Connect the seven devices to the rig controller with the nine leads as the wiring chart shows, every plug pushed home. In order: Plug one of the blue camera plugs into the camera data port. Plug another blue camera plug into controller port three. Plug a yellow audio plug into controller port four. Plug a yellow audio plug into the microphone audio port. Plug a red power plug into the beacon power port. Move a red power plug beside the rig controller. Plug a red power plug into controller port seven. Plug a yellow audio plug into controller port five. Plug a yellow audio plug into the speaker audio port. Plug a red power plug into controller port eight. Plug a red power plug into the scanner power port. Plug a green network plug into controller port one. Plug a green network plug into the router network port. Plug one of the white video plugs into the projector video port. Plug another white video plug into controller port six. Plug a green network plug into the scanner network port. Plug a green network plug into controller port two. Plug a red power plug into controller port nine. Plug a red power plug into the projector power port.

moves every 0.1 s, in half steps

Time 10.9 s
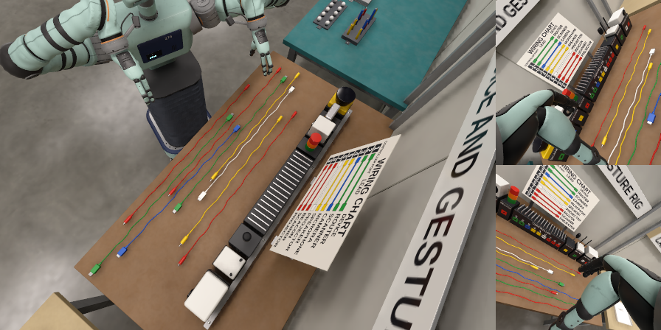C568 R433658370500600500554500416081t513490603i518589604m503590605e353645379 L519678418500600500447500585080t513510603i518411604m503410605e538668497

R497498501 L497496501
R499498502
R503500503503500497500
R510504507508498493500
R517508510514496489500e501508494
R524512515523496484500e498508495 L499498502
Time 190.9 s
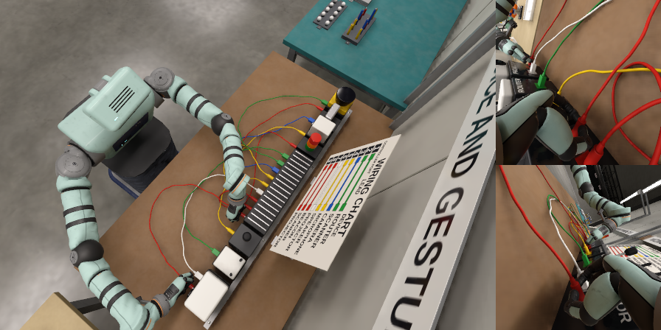C568 R467746236544590504549472583003t516528590i516548591m505538552e384728259 L509746297547588501553471580002t515472590i515452592m505462553e487722381

R502496501 L502496501
Rt499508497i501493496 Lt500491496i502510494
Rt499507497 Lt500489495i502511493
Rt500508496i502492495 Lt501487494i503513492
Rt500510495i502490494 Lt501486494i502514491
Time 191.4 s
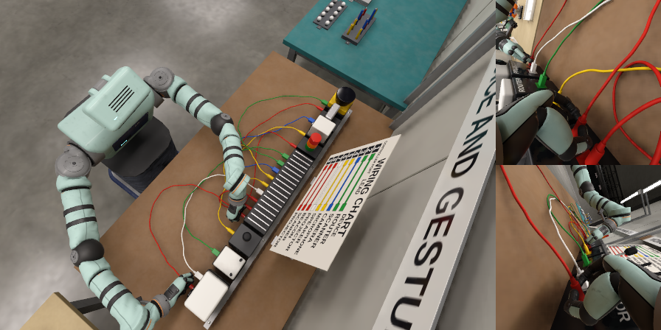C568 R467746236544590504549472583002t516528590i516548591m505538552e384727259 L509746297547588501553471580002t515472590i516453592m505462553e487721381

Rt500512494i502489493 Lt501484492i501515489
Rt500513493i502488492 Li503516489
Rt501516491i503485490 Lt502483491i503517488
R502496501t502521487i504481485 L505498502t503477486i505521482
R504498495i504480485 L511498501t503477485i505522481
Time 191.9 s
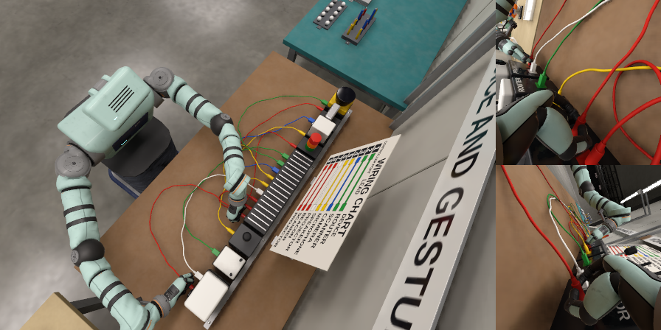C568 R467746236544590504549472583001t517529589i516548591m505538552e385727259 L509746297547588501553471579001t516471590i516452592m505462553e486721380

R508500493t502522486i505479484 L512498499t503477485
R509500491e539492516 L514498498
R509500489t501521487e539490516 L516500499
R511502490 L519500498
R511502494 L517500497
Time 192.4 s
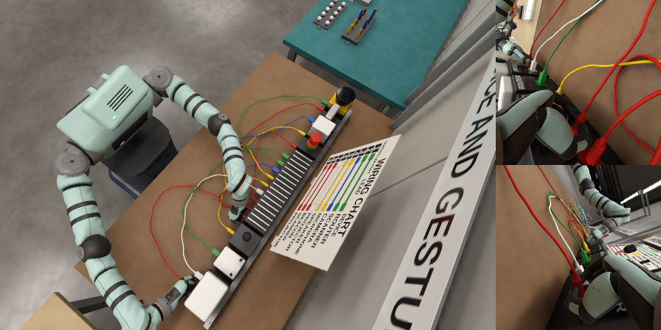C568 R469746234545589504549472583000t518532588i516549591m505538552e391726262 L511746296547588501553471579001t517470589i516452592m505462553e485721379

hold
Rt500518489i504483488m500500501
Ri504482487
Rt501519487i505482486
Rt501520485i505480483
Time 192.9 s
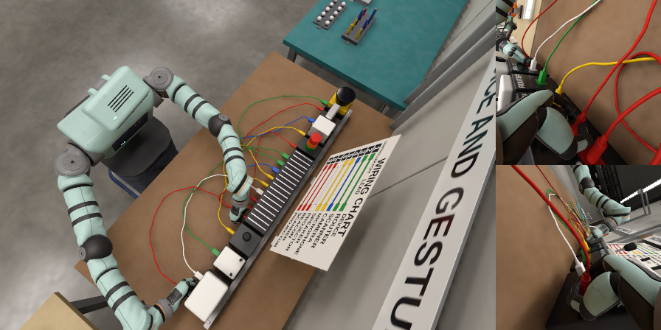C568 R470746233544589504549472583000t518536589i516542590m505538552e392725262 L511746296547588501554471579001t517470589i516452592m505462553e485720378

hold
R498496504
R495496506499502502500t501521484i505480482
R486494511499504502500
R476492518499504502500
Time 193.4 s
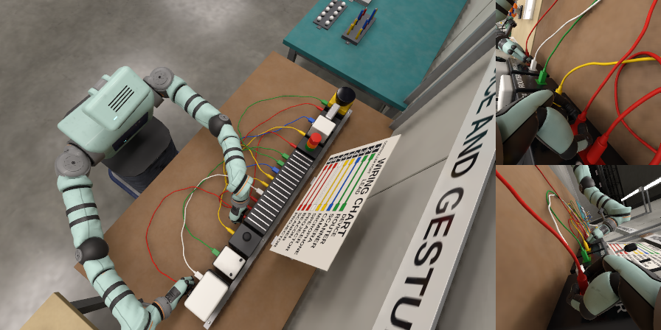C568 R468746235544590502551474582000t518537589i516542591m505538552e388727261 L511746296547588501554471579000t517470589i516452592m505462553e485720379

R470494522497506503500t501521483
R468494523494510504500
R464496521493514506500
R459498517490520507500
R458500516487526509500
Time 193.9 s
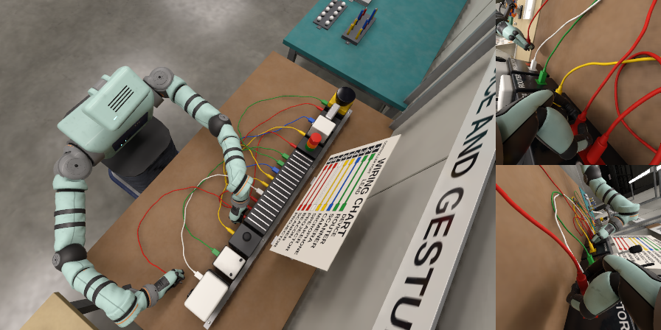C568 R457745239538592488563483575000t518537589i516542591m505538552e369732256 L511746296547588501554471579000t517470589i516452592m505462553e485720379

R456500515486530511500
R457502513486528511500
R462506511487524509500
R472512509490520507500
R484526506494514504500
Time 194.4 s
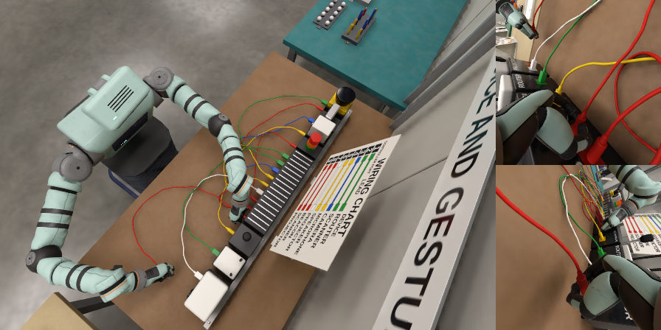C568 R447748241526592469580497559000t518537589i516542591m505538552e352728255 L511746296547588501554471579000t517470589i516452592m505462553e485720378

R494534504497506503500e488506501
R499530502499502502500t501519485i505481483
R501522503t500517488i504483486
R501510503t498506497i502493495m500499502
Rt495485505i498515504m500497505
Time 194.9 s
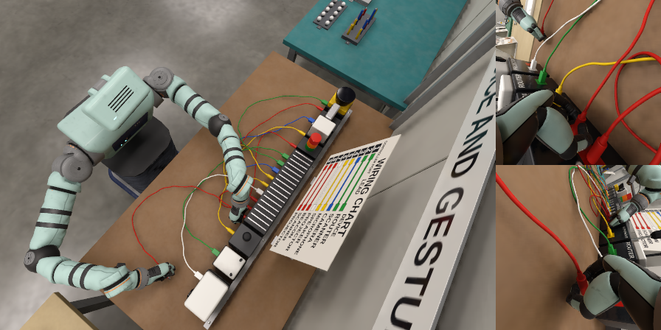C568 R446755241525592468582498558000t518536590i516543591m505537553e349729255 L511746296547588501554471579000t517470589i516452592m505462553e485720378

Rt495470506i497530505m500500506
Rt496472505i497529504m500500506
Rt498479501m500500506
Rt499491499m500500504
hold
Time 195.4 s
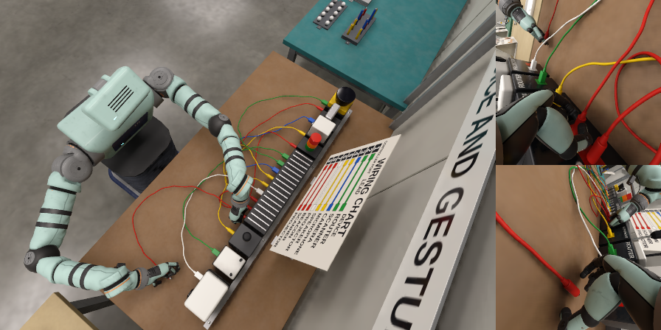C568 R446755241525592468582498558037t513505595i513573596m505536562e349729255 L511746296547588501554471579000t517470589i516452592m505462553e485720378

Rt500499500
hold
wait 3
R502500501
R503500499
hold
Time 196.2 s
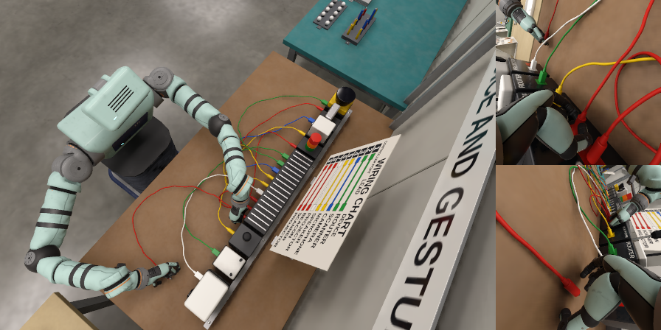C568 R447755241525592468582498558038t513505595i513573596m505537562e349730255 L511746296547588501554471579000t517470589i516452592m505462553e485720378

hold
R501496503
R501490503
R502484501
R502474501
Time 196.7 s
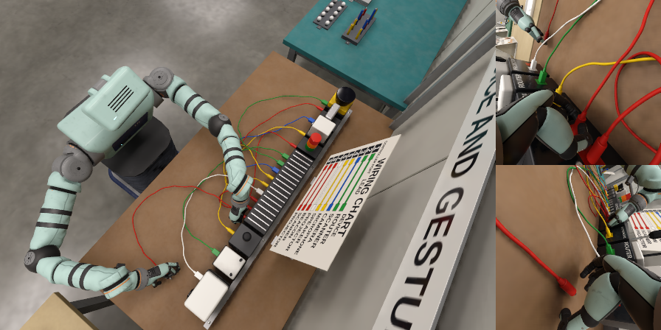C568 R447753241525592468582498558038t513505595i513573596m505537562e350729255 L511746296547588501554471579000t517470589i516452592m505462553e485720378

R502466501t500503497i500497497
R505460498t500508495i500492495
R509456495t501512496i501489496
R511460496t501512498i501490498
R511468496t501511499i501490500
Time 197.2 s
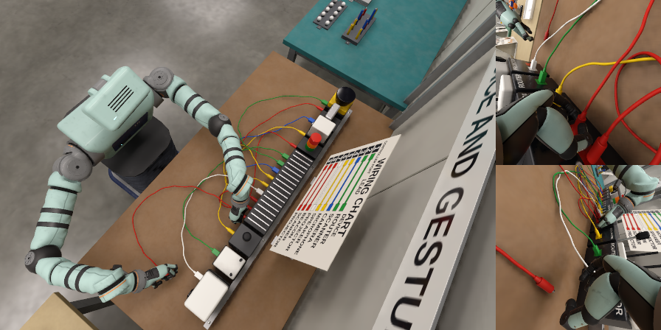C568 R448742240524592468582498558019t514517591i514561591m505537562e353725255 L511746296547588501554471579000t517470589i516452592m505462553e485720378

R507480499i501495500
Rt500503500 L508498502
Rt500499499i501494498m500500499
Rt500496500i500498500m500500501
Rt501501500m500500501
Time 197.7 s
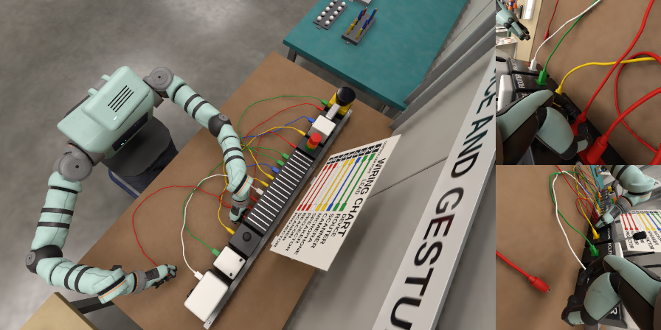C568 R449741240525592468582498558013t514520590i515555591m505537562e355724255 L511746296547588501554471579000t517470589i516452592m505462553e485720378

R498502504500498500500t501508497i501493497m500500499
R495510506500490500500t500503500i500501500m500500499
R490518508498480499500i500502501m499500500
R484528510498472499500m500500501
R483532512500470500500
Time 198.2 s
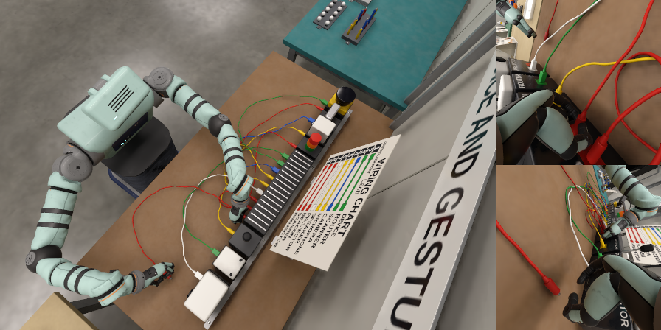C568 R446746241530591472571498571010t514524590i515555592m505537562e352727255 L511746296547588501554471579000t517470589i516452592m505462553e485720378

R483534512499470502500
R487534509499476502500
R493536506500488500500
R498530504500496500500
R501518503499498502500
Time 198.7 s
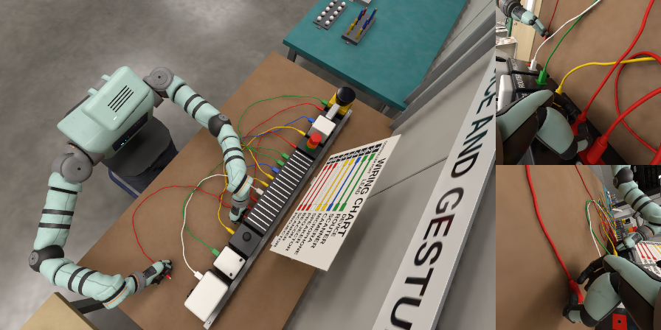C568 R444755243534591476560498580010t514523590i515556592m505537562e351732255 L511746296547588501554471579000t517470589i516452592m505462553e485720378

R502508501
hold
hold
Rt500505500i500495500
hold
Ri500495500
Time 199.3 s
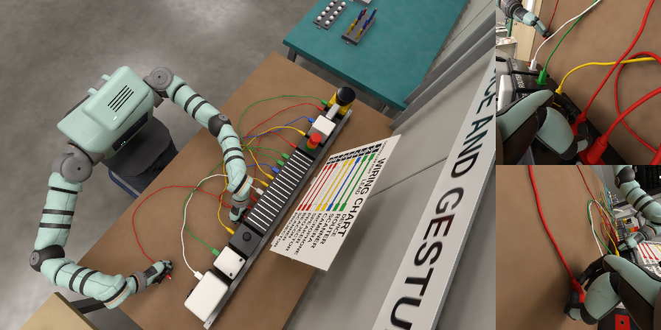C568 R444756243534591476560499580004t514527590i515552591m505537562e351733256 L511746296547588501554471579000t517470589i516452592m505462553e485720378

Ri500495500
Rt500497500i500499500
Rt501503497i501495497m500500499
Rt501510494i502490494m500500497
Rt502515492i503487492
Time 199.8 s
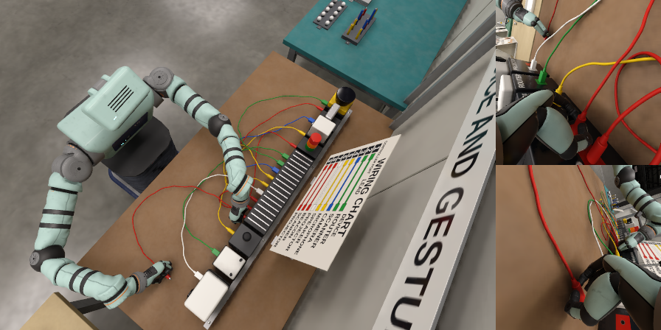C568 R444756243533591476560499580002t515528589i515549590m505537561e351733256 L511746296547588501554471579000t517470589i516452592m505462553e485720378

R501498503t501509496i502491495m500500497
Rt501506498i501494498m500500497
hold
Rm500500497
hold
L505496502t500488494i502513492
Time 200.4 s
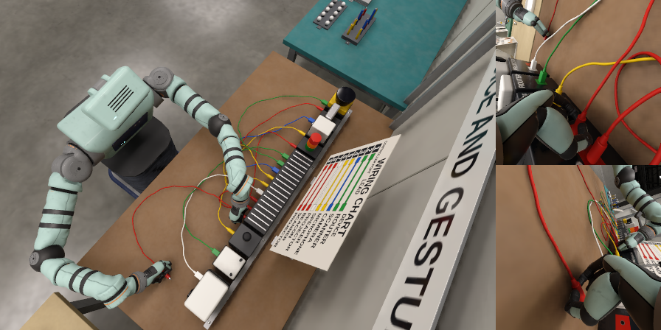C568 R444756243533591476560499580002t515528589i515549591m506537556e351733256 L511746296547588501554471579000t517470589i516452592m505462553e485720378

Rm500500498 L498496504t500500501i500501500
Ri501493497m500500498 L497496503t500501500i500499500
Rt501508497i502491496 Lt500501500i500499500
R498494504t501510496i502490495m500501498 L496492505t500501499i500499499
R496484505501500498500t501512495i502489494 L487480505t500502499i500498499
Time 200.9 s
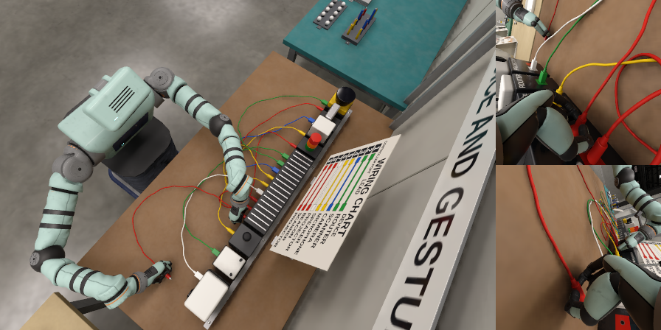C568 R444756243533591476560499580002t515528589i516548591m506537553e351732255 L511746296547588501553471580004t517473590i516450592m505462553e485720379

R493468506t501513493i502487492 L479466508498500504500t499505500i499495499m500500501
R494450508503500497500t501509496i501491495 L471456515498500508500t498507501i498492500m500501504
R506432507507498494500t501505498i500494497 L468454527498500514500t498504501i499494500m500500505
R522414499510498492500 L467458542497498521500m500500505
R544418491513498491500 L465466561496498529500m500500505
